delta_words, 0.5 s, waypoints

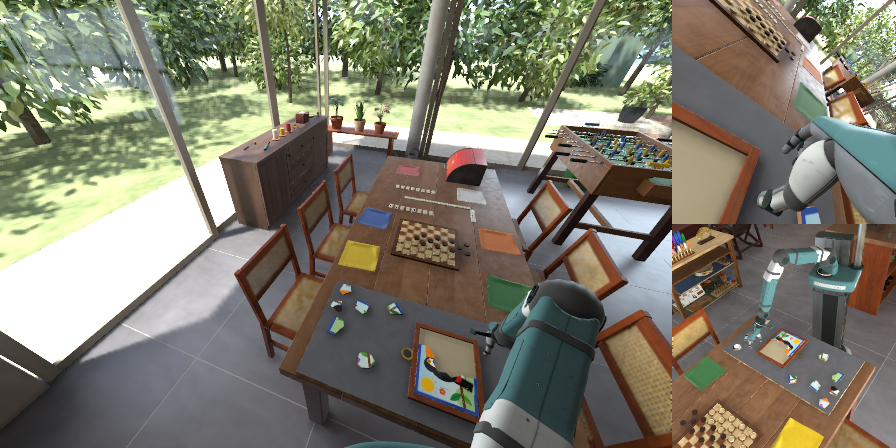R 568 914 456, 1 99 -10, 59 7 81, 41, tips 15 8 125, 15 85 125, 6 43 74. Base. Camera 1744, 0 61 80, 100 0 0

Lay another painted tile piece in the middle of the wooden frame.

R right 142 down 12 away 21 tipaway 5 cw 11 tipright 2 open 1t500499500i500500500m500501499
